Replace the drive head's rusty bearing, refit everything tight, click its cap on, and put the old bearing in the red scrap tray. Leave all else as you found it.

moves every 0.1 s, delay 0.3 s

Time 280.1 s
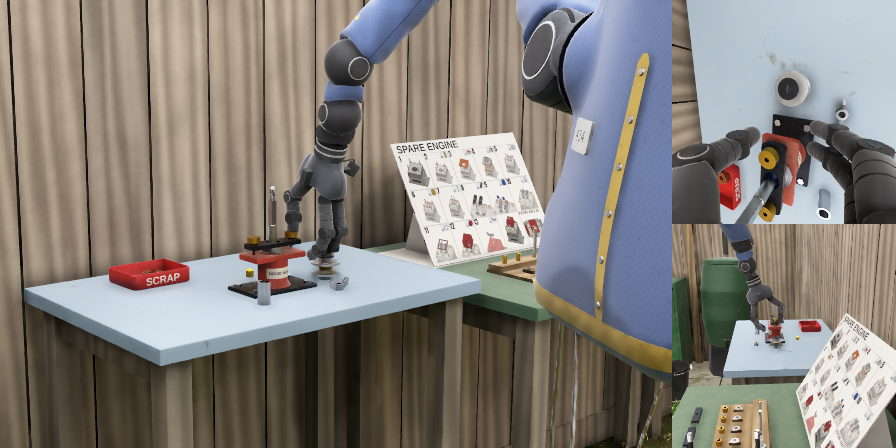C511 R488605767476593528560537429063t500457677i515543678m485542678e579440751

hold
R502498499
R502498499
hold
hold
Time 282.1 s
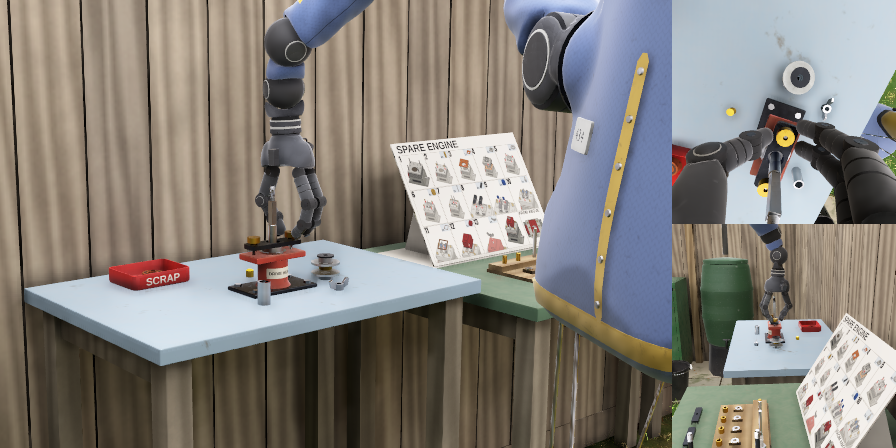C511 R480599766505600497583494445028t500474676i515525678m485525678e561441749

Rt500498501
Ri500501501m500500501
hold
Rt500504500i500496500m500496500
Rt500505500i500495500m500495500
Ri500495500m500495500
Rt500505500i500495500m500495500
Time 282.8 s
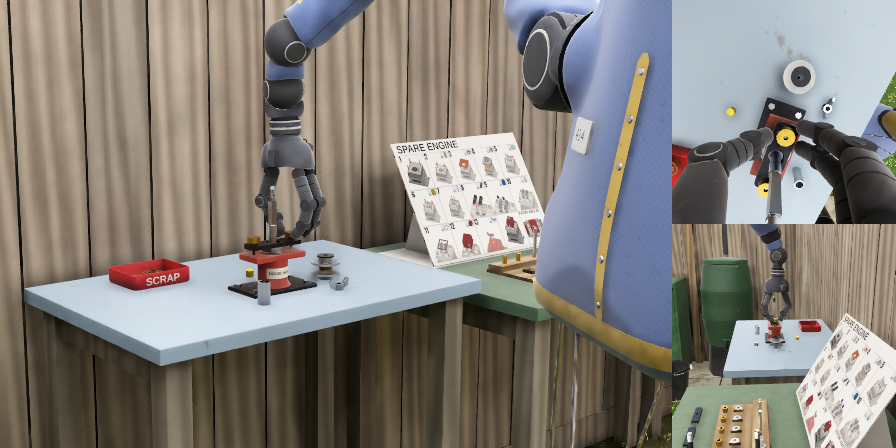C511 R480599766505600497583494445028t500475676i515525678m485525678e561441749

Rt500505500i500495500m500495500
Rt500499500i500495500m500499500
Rt500501499i500499499m500498499
Rt500512495i500492497m500490496
Rt500524490i500485493m500482493
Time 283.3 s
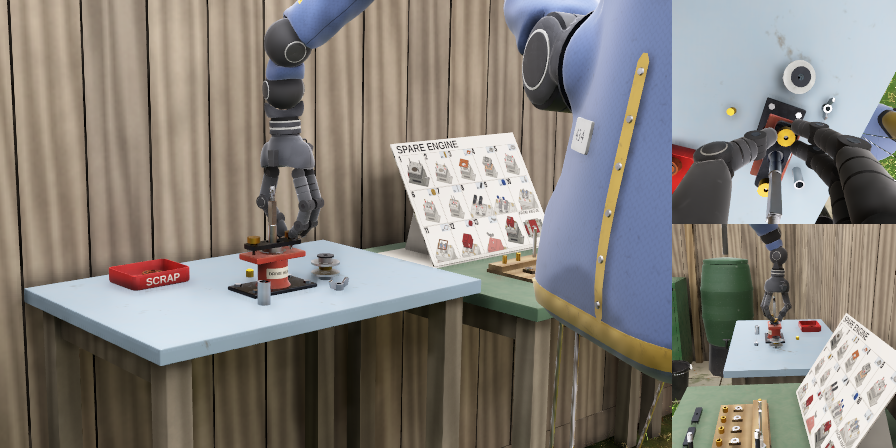C511 R480599766504600497583495445016t500480677i515518678m485519679e561441749

Ri500485494
Rt500522490m500482493
Rt500523489i500485494m500481492
Rt500525487i500483493m500478491
Rt500528486i500481492m500476490
Rt500529485
R502498499500501500500
R502498499500508500500m500476489
R502498499500515500500
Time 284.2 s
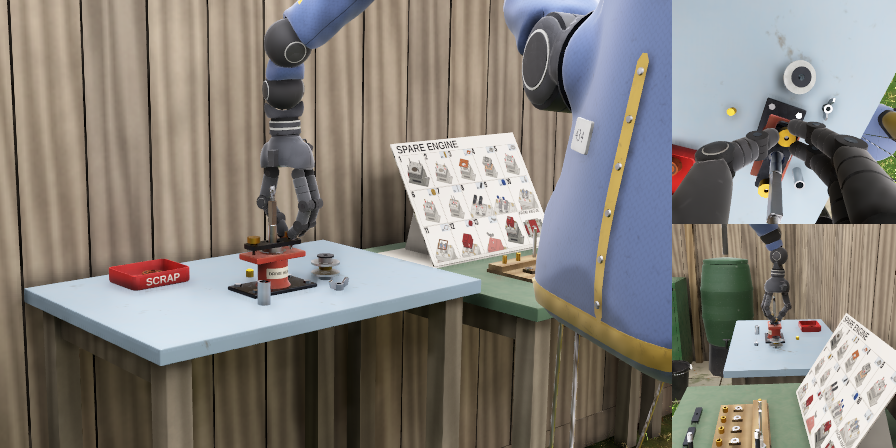C511 R480599766504600497583495445011t500482676i515514677m485518678e561441749

R502498499500518500500
R502498499500519500500
R501498498500519500500i500486494m500475489
R501498498501519500500
R500498498501519500500
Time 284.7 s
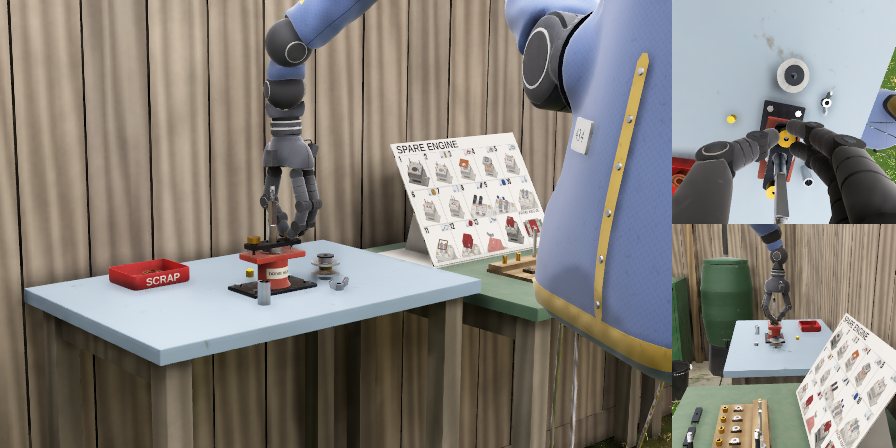C511 R480599767504600496572494431009t500483676i515511676m485518678e563443751

R500498498500519500500
R500498498500519501500
R500498498500519501500t500527486i500489495m500474488
R500498498500515500500
R499498498500510500500
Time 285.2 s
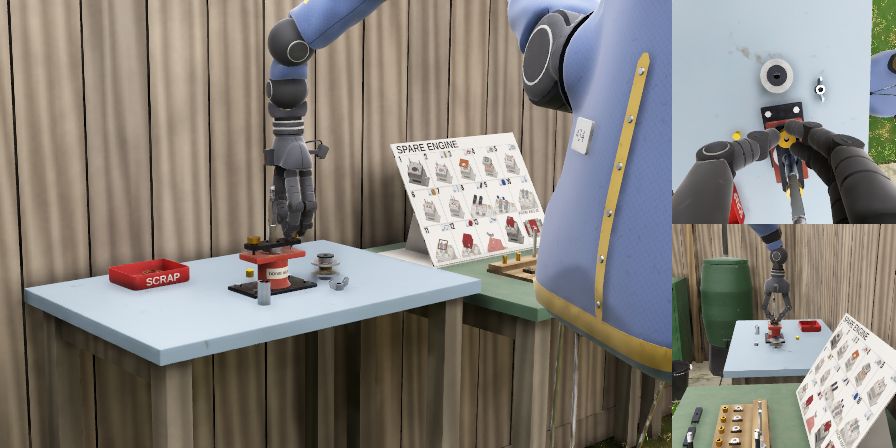C511 R480599767503600495545495411008t500484675i515510676m485518678e567446753

R499498498500508500500
R499498498500507500500
R499498498500507501500
R499498498500507501500i500490495m500472487
hold
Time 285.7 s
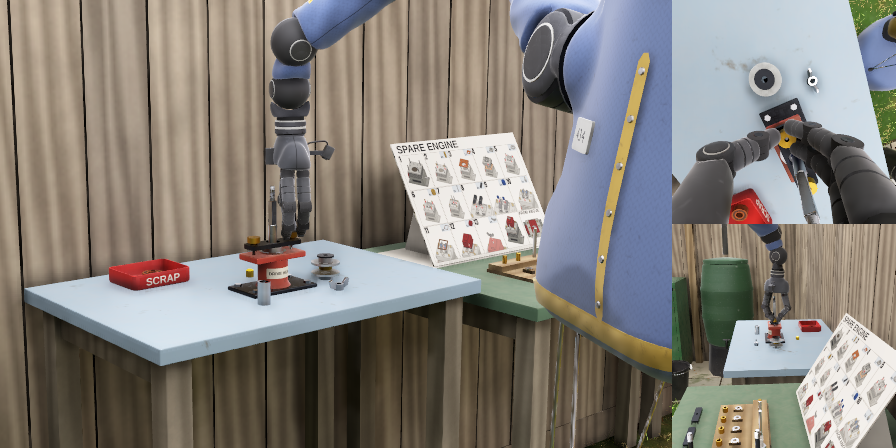C511 R481599767502600495523495403007t500484675i515509676m485519678e570448755

hold
R501498499500500500500
Ri500492496
hold
hold
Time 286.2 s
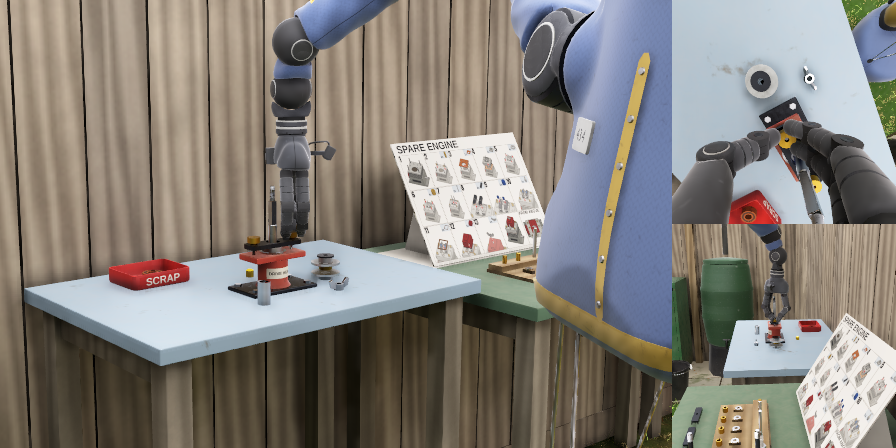C511 R481599767501600495516495401007t500484675i515508675m485519678e571449755

hold
Rt500515493i500495498m500483494
Rt500501500i500499500m500498500
Rt500499500i500501500m500501500
Rt500498500i500503500m500502500
R500499499t500497499i500504499m500503499
Rt500494500i500511501m500505500
Rt500492500i500515502m500505499
Rt500495501i500516503
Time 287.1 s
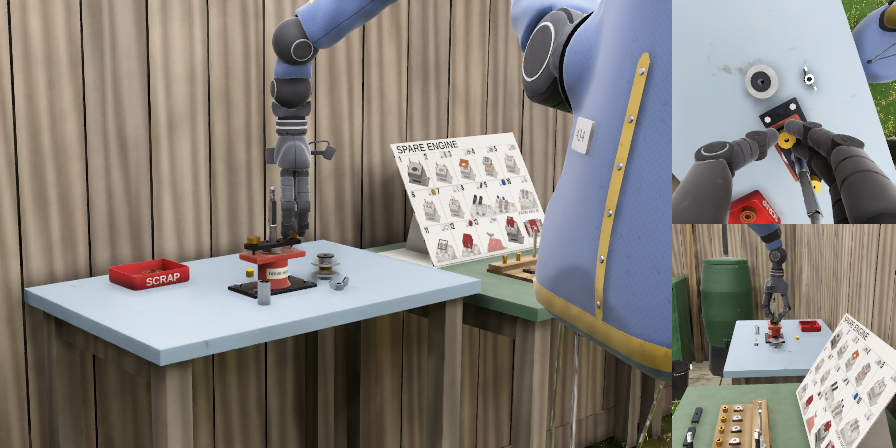C511 R481599767501600495517495402012t500482676i515510676m485522679e571449755

Ri500509502m500500499
Ri500502501m500498500
R502493500
R502482499500499500500
R501468497500497500500
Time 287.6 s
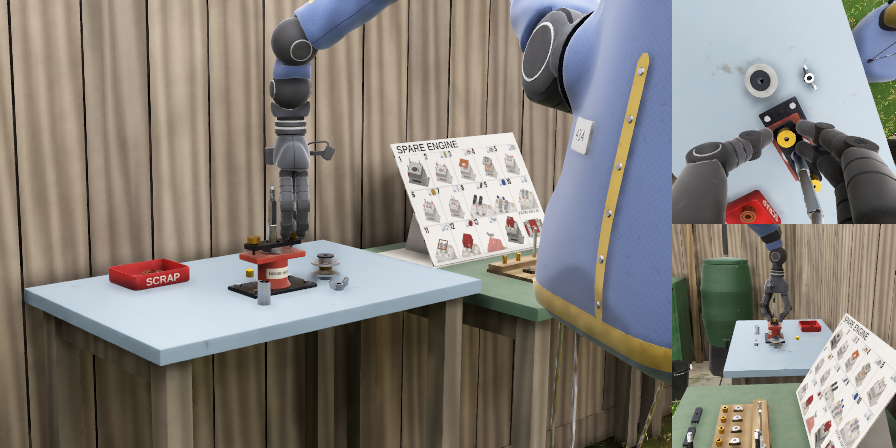C511 R481599767501600495516495401030t500474676i515526678m485527678e571449755

R501457493500493500500
R501453488500487500500
R500453482500480500500
R497460477500476500500
R492471476500473500500
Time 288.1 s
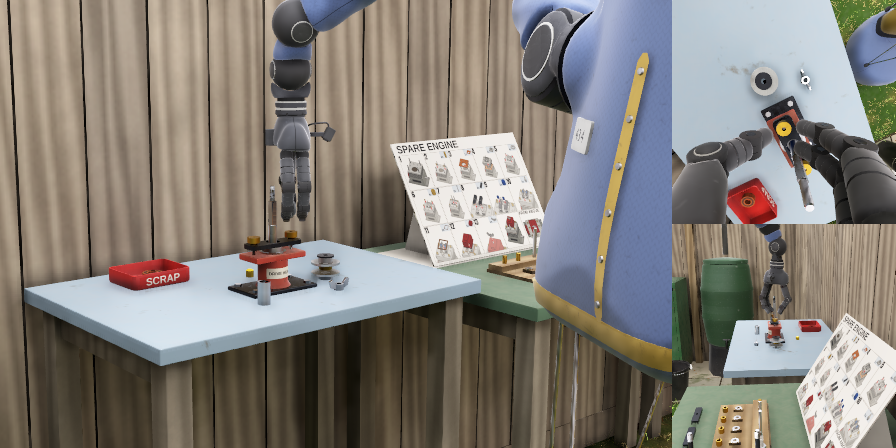C511 R481588766501600495521495402028t500474676i515525678m485525678e574442752

R486484477500471500500
R481498481499471499500
R478511487499471499500
R476525493499471500500e460510499
R478534497500474501500
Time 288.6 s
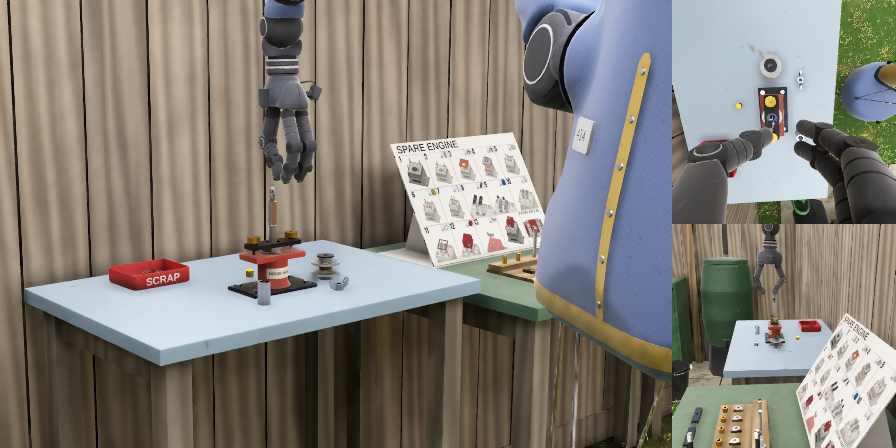C511 R477570755503600497562496422028t500474676i515525678m485525678e572428742

R483541500500479501500
R489541501500485501500
R494537501500491501500
R499527500500496501500
R501516499
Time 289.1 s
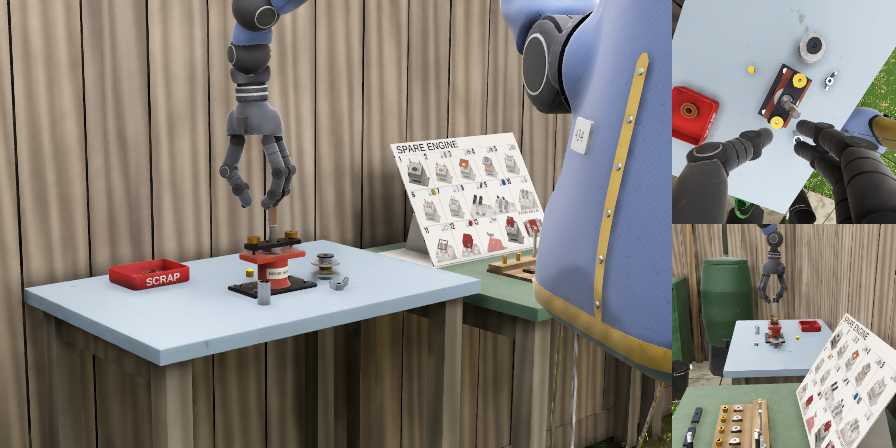C511 R465585751506600498592494461028t500474676i515525678m485525678e552433741

R501508500
R501503499501500501500
R501501499
hold
hold
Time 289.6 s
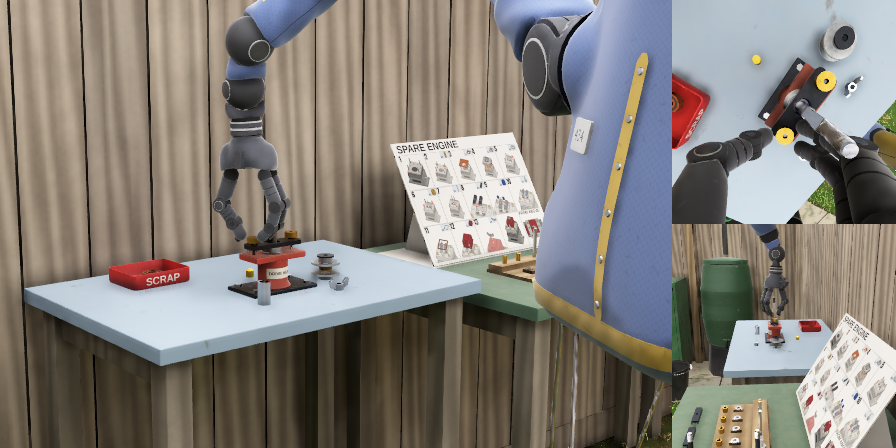C511 R463598752505600498595494469028t500474676i515525678m485524678e546441745

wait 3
R502498499
hold
hold
Rt500503500i500497500m500497500
Rt500504500i500496500m500495500
Rt500504500i500496500
Rt500504500i500496500m500495500
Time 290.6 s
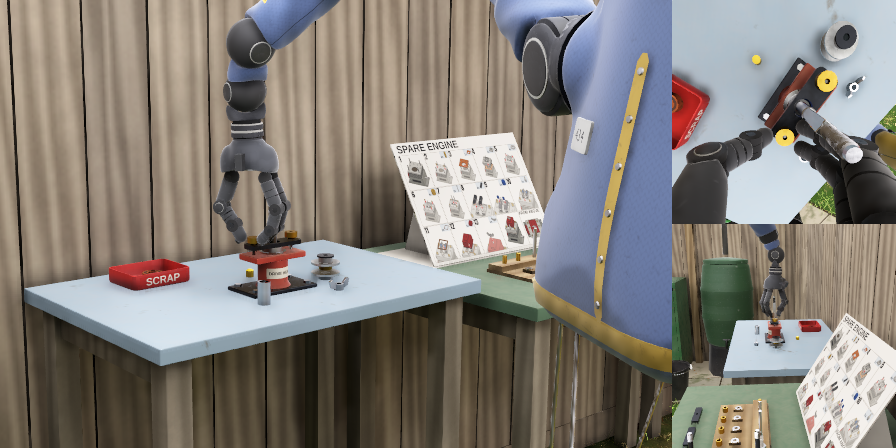C511 R463599752505600499595495469028t500474676i515525678m485524678e546441745

Rt500504500i500496500m500495500
Rt500499500i500496500m500495500
Ri500496500m500501500
Ri500496500m500501500
Ri500495500
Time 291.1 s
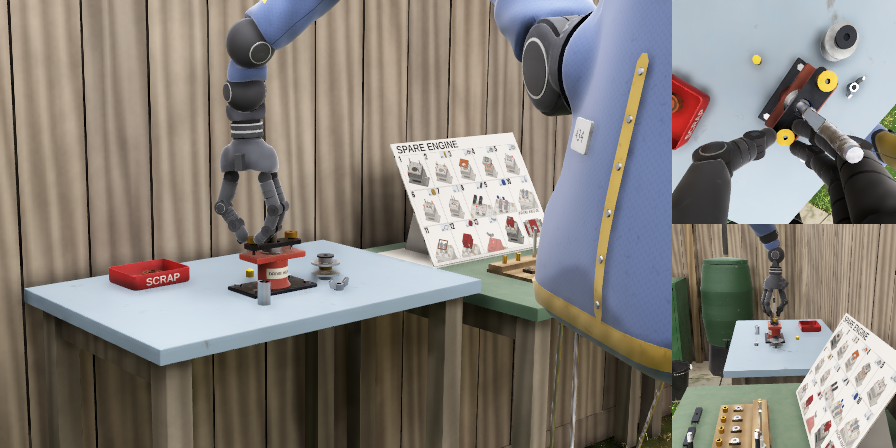C511 R463599752505600499595495469017t500479677i515519678m485518678e546441745

Rt500504499i500498499m500497499
Rt500513495i500491496m500489496
Rt500516494i500489495m500487495
hold
Rt500516493i500488495m500487495
Rt500519492i500486494m500484494
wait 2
R502497499500507500500
R502497499499515500500
R502498499499518500500t500520491i500486494m500483493
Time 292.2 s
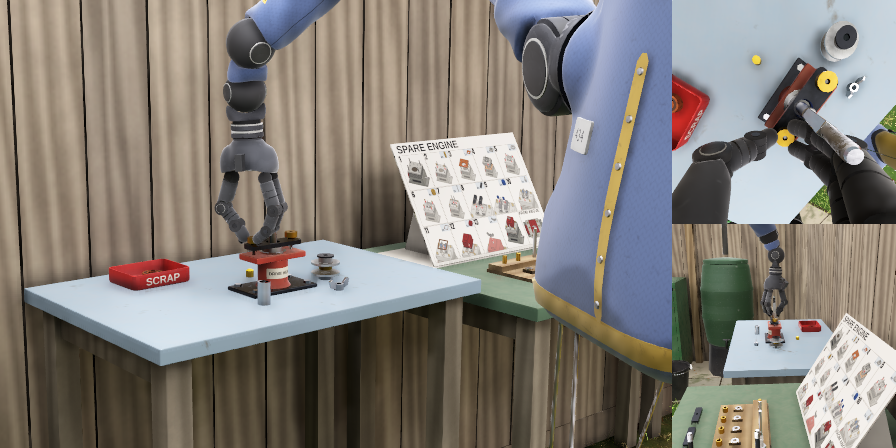C511 R463599752505600499595495469012t500480676i515514677m485516677e546441745

R501498499500518500500t500523489i500484493m500481492
R501497499500519500500t500526488i500483493m500479491
R501497499500519500500t500527487i500483492m500478490
R501498499500519500500
R501498499500519500500t500526487m500477490
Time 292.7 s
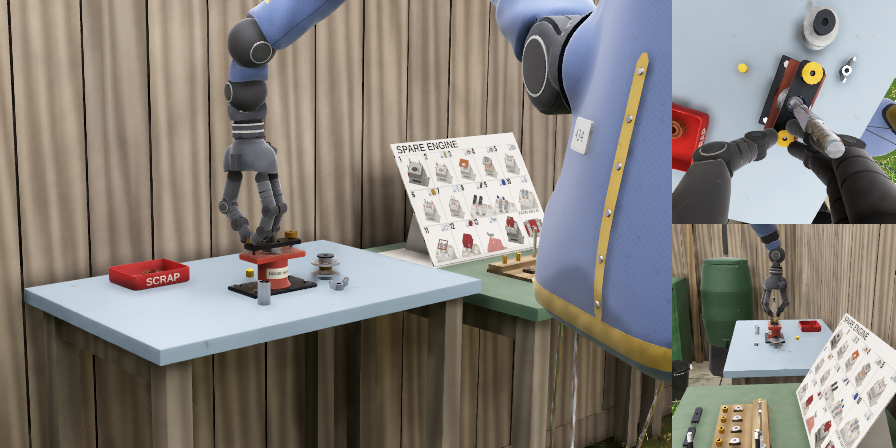C511 R463599752504600497583495445010t500481675i515511676m485516677e549444748

R501498499500519500500e502509506
R501498499500519500500
R501498499500514500500
R501499499500509500500
R501499499500508500500
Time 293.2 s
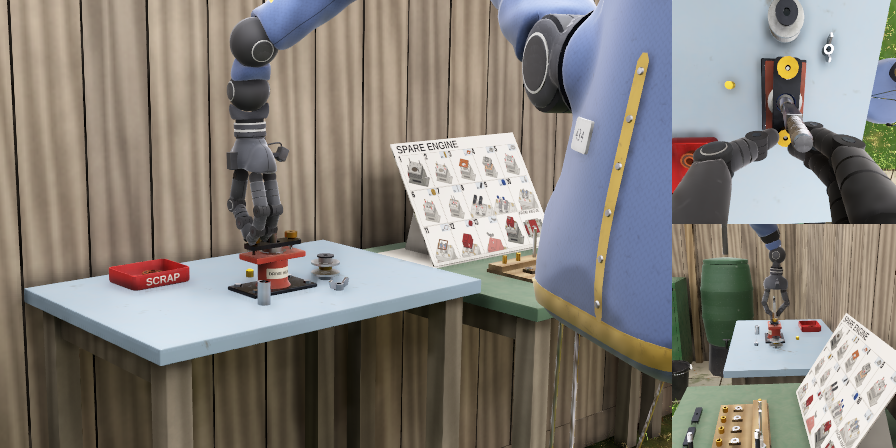C511 R463599752503600495560495420009t500482675i515511676m485516678e552448751

R501499499500507500500
R501499499500507500500
R501499499500507500500i500485494m500476489
hold
hold
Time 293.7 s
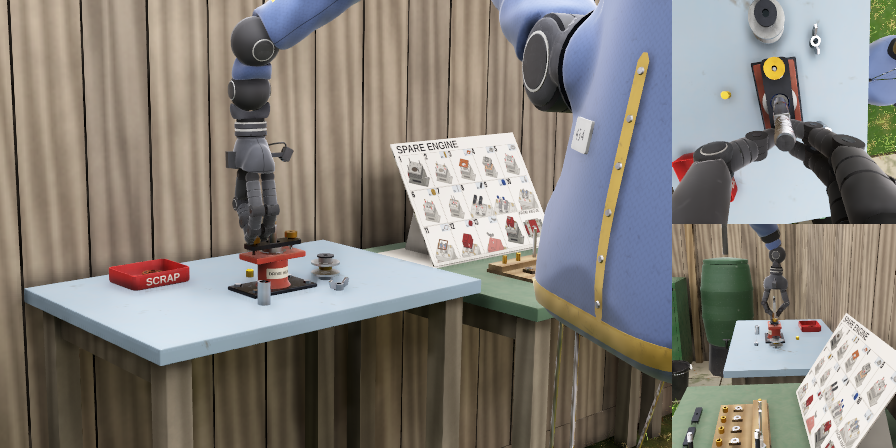C511 R464599752503600495546494411008t500482675i515510676m485516678e554450753

R501499499
R502498499t500519491i500490495m500482492
Rt500507498i500496499m500494498
Rt500499500i500501500m500501500
Rt500498500i500503500m500502500
Rt500497500i500504500m500503500
Rt500496500i500505500m500504500
Rt500493501i500513502m500507500
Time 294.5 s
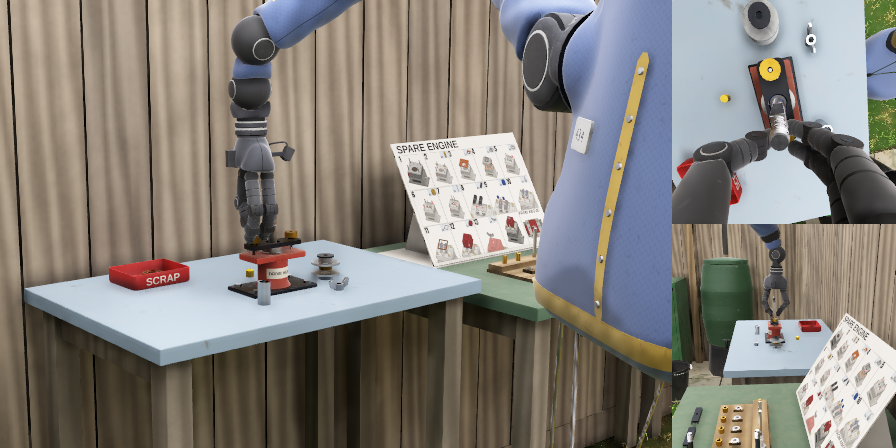C511 R464598752502600495542494409009t500481675i515510676m485517678e555450753

Rt500493501i500514502
Rt500497501i500509501m500503500
hold
R501496499t500501500
R501485498t500501500
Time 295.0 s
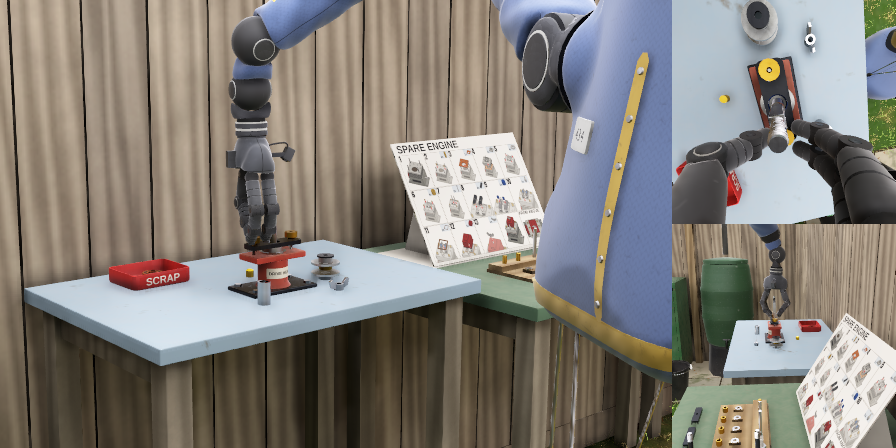C511 R464599752502600495542494409026t500474676i515521677m485523678e555450753

R502474496501499501500
R505475488501496501500
R507485478500493500500
R508503470500489500500
R510521464501486500500
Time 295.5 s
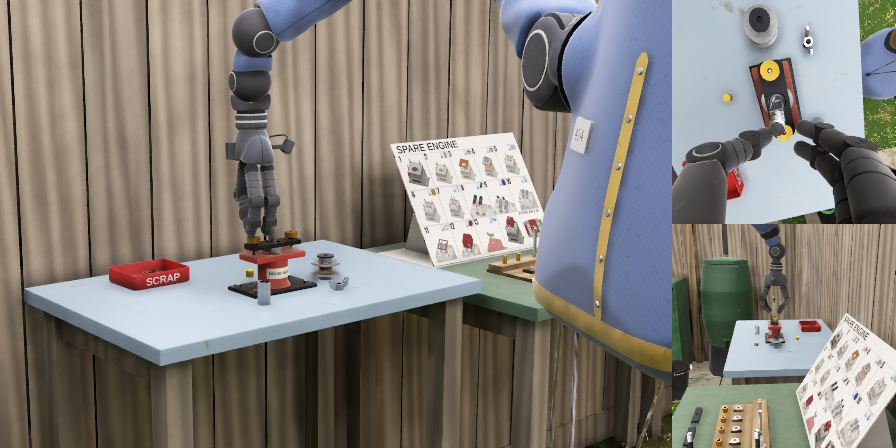C511 R464593752502600495542495409028t500474676i515524678m485524678e557447752

R510533465501487500500
R509537471500489500500
R506530481499493501500
R504520491500497501500
R503510496e494509503
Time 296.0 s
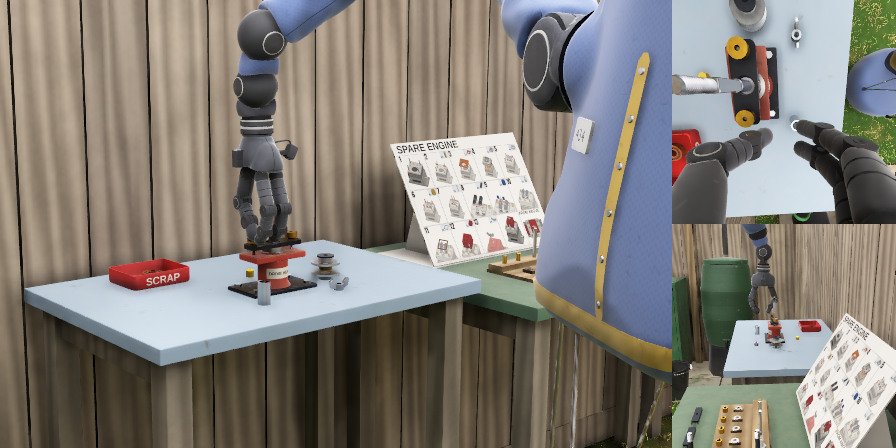C511 R468598736502600498559497420028t500474676i515525678m485524678e555447751

R502504497e494506501
R501501499
hold
hold
hold
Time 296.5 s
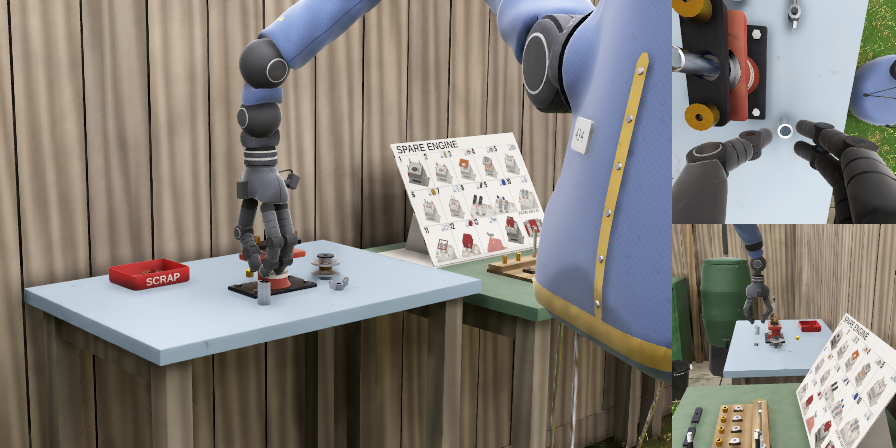C511 R469609731502600498565497424028t500474676i515525678m485524678e551453753

R500509499
R500519499
R501520500
R502513500500499500500
R502505499
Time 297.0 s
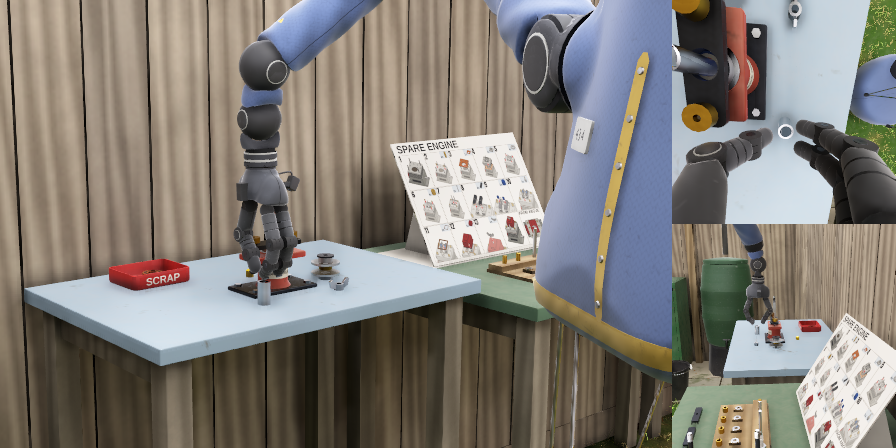C511 R469611731502600498565497424028t500474676i515525678m485524678e550455754

R501501498
hold
hold
R501499500t500503500i500497500m500496500
Rt500504500
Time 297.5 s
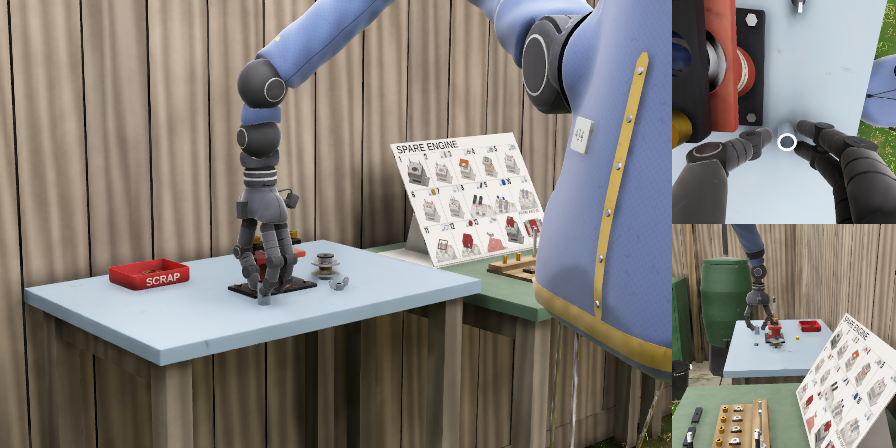C511 R469618731502600498565497424028t500474676i515525678m485524678e548460756

Rt500504500i500496500m500495500
Rt500504500i500496500m500495500
Rt500504500m500495500
Rt500504500i500496500m500495500
Rt500499500m500499500
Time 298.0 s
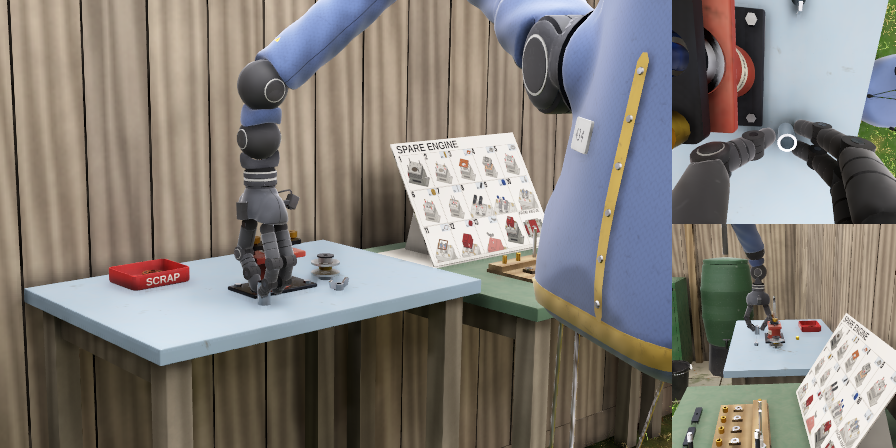C511 R469618731502600498565497424020t500478676i515521677m485520678e548460756

Rt500499500i500496501m500501500
Ri500496501
Ri500496500
Rt500501499i500499499m500498499
Rt500505498i500498498m500495498
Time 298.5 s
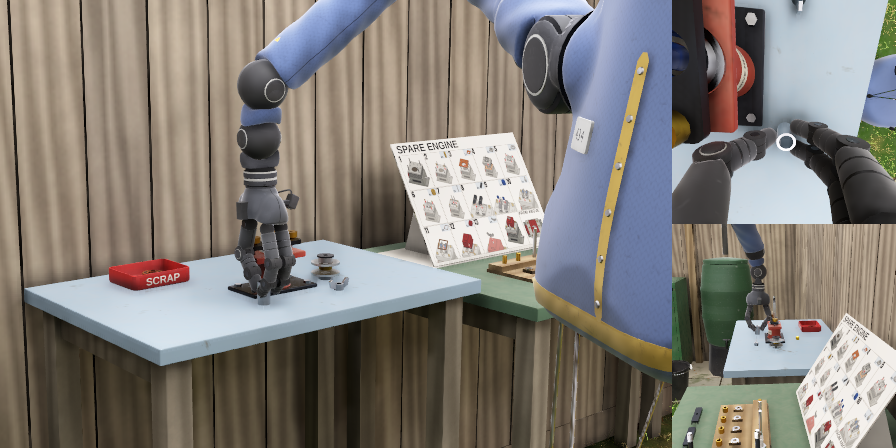C511 R469618731502600498565497424016t500479677i515517678m485518678e548460756

hold
Ri500497499m500496499
Rt500505499m500496499
Rt500506499i500496499m500495499
hold
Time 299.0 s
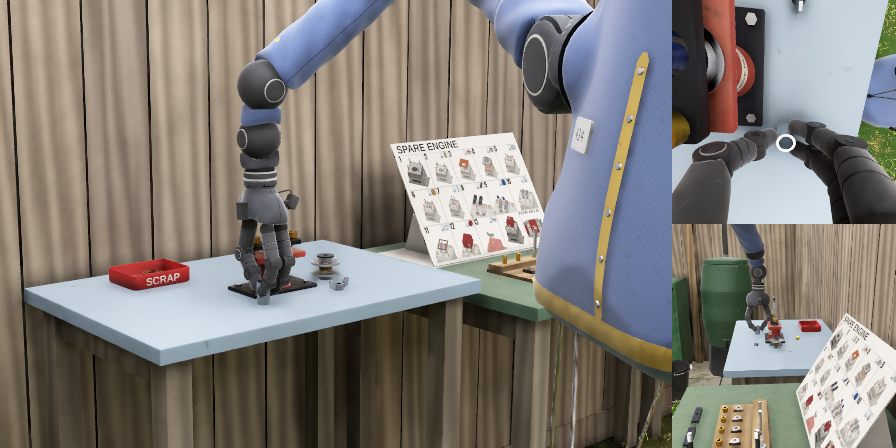C511 R469618731502600498565497424013t500480676i515515677m485517678e548460756

R501496499t500506498m500494498
R501484500i500495499
R501470501t500506498m500493498
R501458505t500507498
R502451509499500500500t500507497i500495498
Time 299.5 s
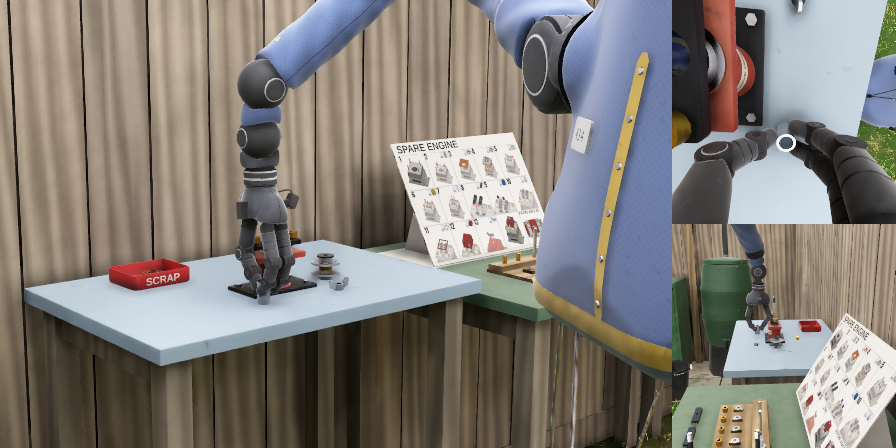C511 R469617731502600497565497424012t500481676i515515678m485517678e548460756

R503449515t500508497i500494498m500492497e518468487
R503451520t500509497e517470486
R503453523e517474487
R503455525e516478489
R503455527e514479489
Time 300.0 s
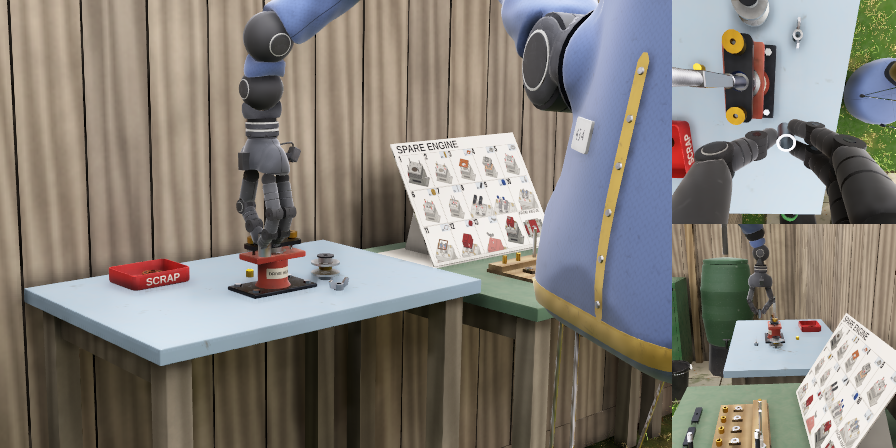C511 R470594737502600497565497424012t500481676i515514678m485517678e557444750

R503456527499500500500e512480488
R504459526
R504464525
R503477521
R502493514
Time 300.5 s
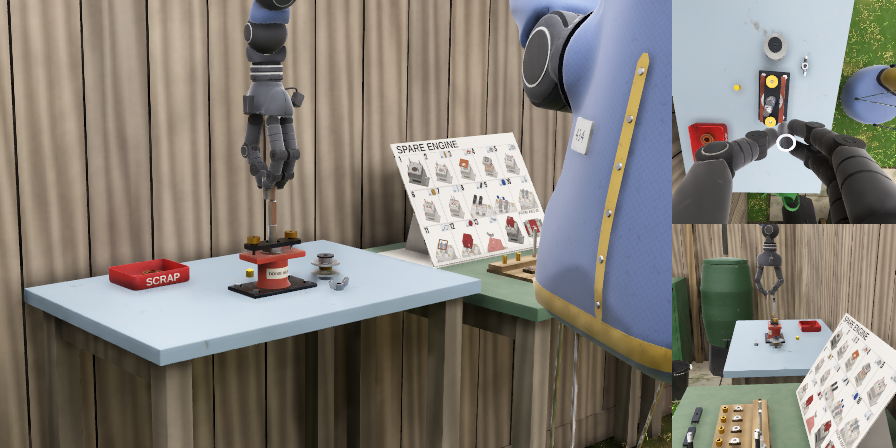C511 R471571751501600496565496424011t500481676i515514678m485516678e567430743

R501505508
R501510503
R502508500
R502503498
hold
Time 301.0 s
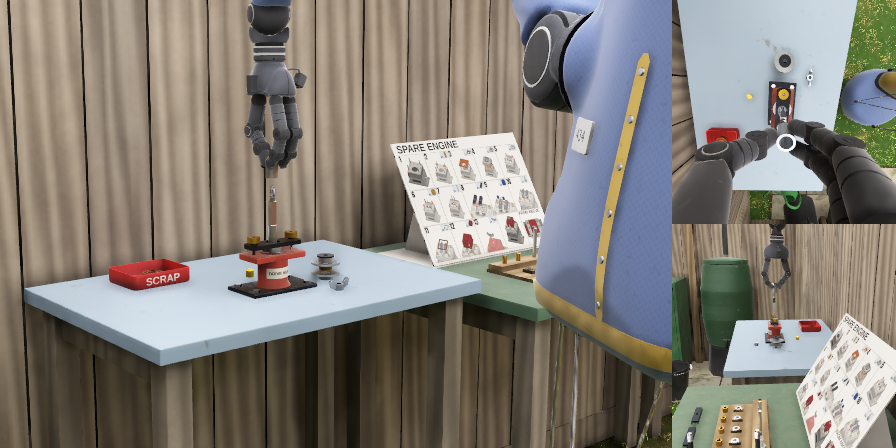C511 R472565759502600495565495424011t500481676i515514678m485516678e569426740

R501499499
hold
hold
hold
hold
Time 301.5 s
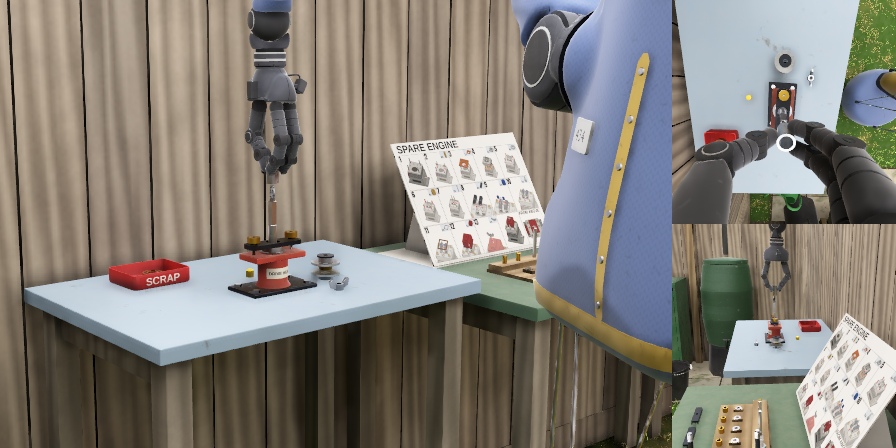C511 R472567760502600496565496424011t500481676i515514678m485516678e569428741

R502506498501500500500
R502514498
R501517498
R501515499
R501510499501500500500
R502506499
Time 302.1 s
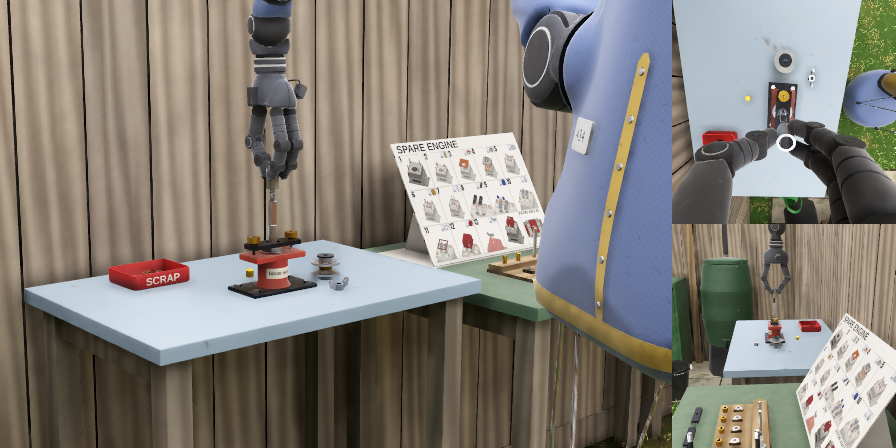C511 R472571759502600496565496424011t500481676i515514678m485516678e567429742

hold
hold
hold
hold
R501506499
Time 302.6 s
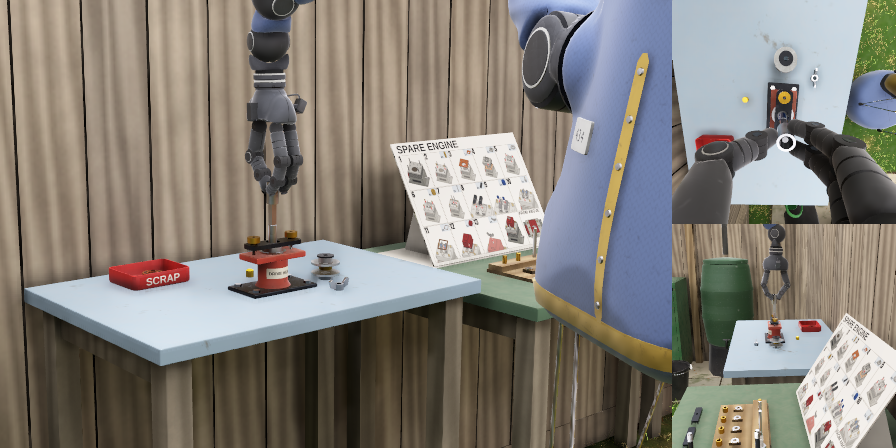C511 R472577759502600497565496424011t500481676i515514678m485516678e566432744

R501515499
R501520499
R501520499
R502520499
R502520499
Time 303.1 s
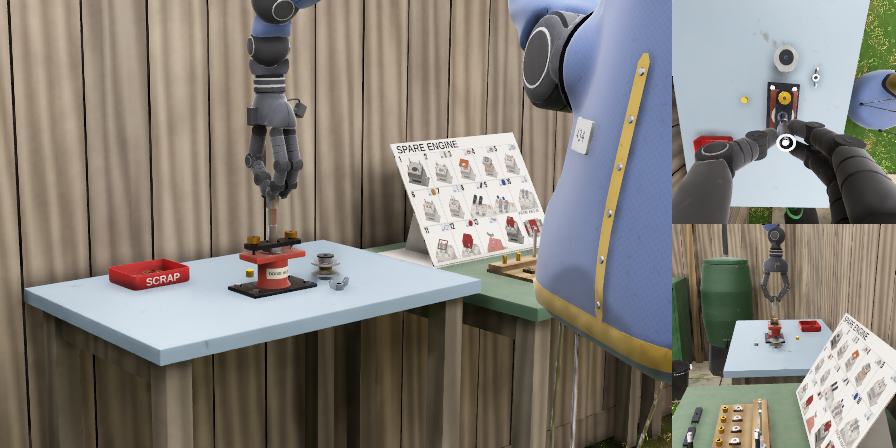C511 R472580759502600497565496424011t500481676i515514678m485516678e565434745

R501520499
R501519499
R501515499
R501509499t500509496i500496498m500491496
R502502499
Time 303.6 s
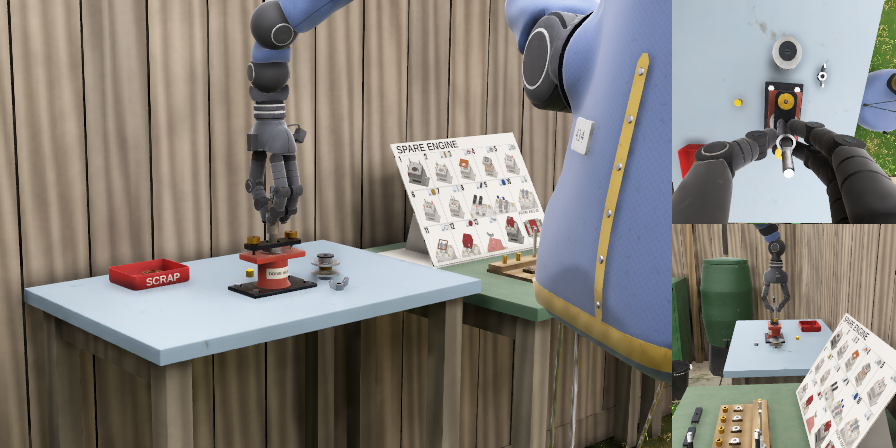C511 R472592759502600497565496424011t500481676i515514678m485516678e561441749

hold
hold
hold
Rt500505499i500498500m500496499
Rt500500501i500500501m500500501
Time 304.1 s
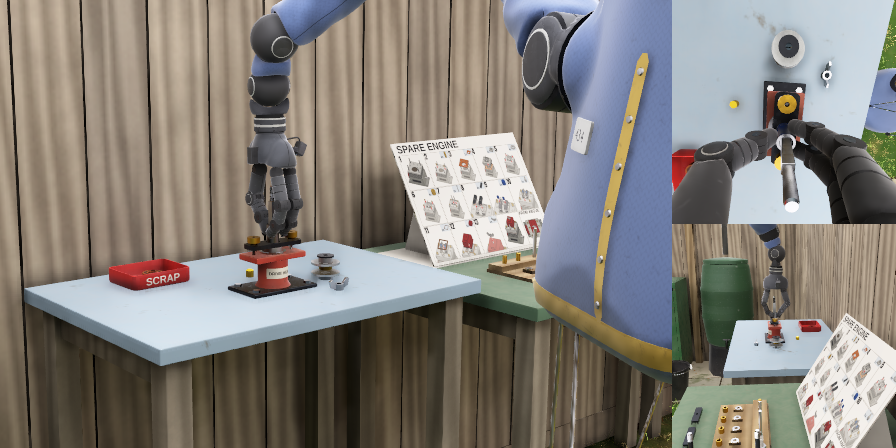C511 R472597759502600497565496424011t500481676i515514678m485516677e560444751

Rt500498500i500502500m500501500
Rt500497499i500503499m500503499
R501499499t500496499i500504499m500504499
Rt500494500i500509500m500506500
Rt500496500
hold
Rm500502500
